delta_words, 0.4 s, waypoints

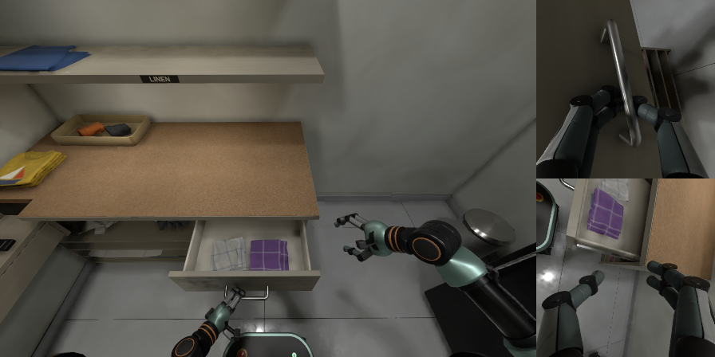R 232 574 281, -44 79 44, -21 -56 80, 59, tips 0 -39 145, 12 37 146, -12 38 146. L -100 816 178, 46 49 74, -25 87 -41, 0, tips 0 4 143, 12 -3 143, -12 0 143. Base. Head 0 48. Camera 1466, 0 74 67, 100 0 0

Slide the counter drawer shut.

R right 0 open 1t500500500i500500500m500500500 L up 3 away 46 tipaway 0 open 1t500480488i500508496m500511494 B500500500
